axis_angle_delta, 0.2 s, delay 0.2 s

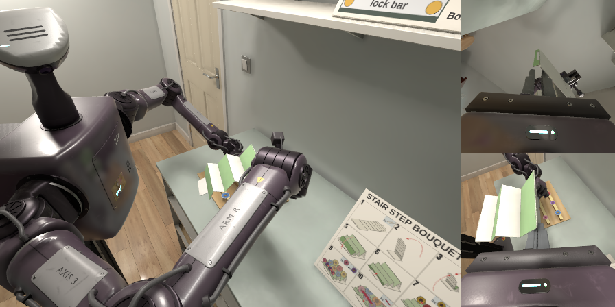R 499 29 326, -15 75 -64, 98 17 -2, 0. L 461 144 197, 17 -99 0, 69 12 71, 12. Base. Camera 416 -489 787, 0 81 -59, 100 -3 -4

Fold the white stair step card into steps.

right position: -0.1 -0.1 -0.3; rotation: -0.12 0.99 0.03 0.6; gripper: 0.0
left position: -0.8 5.3 -0.6; rotation: 0.38 0.92 -0.05 7.8; gripper: 4.4
base: 0.0 0.0 0.0
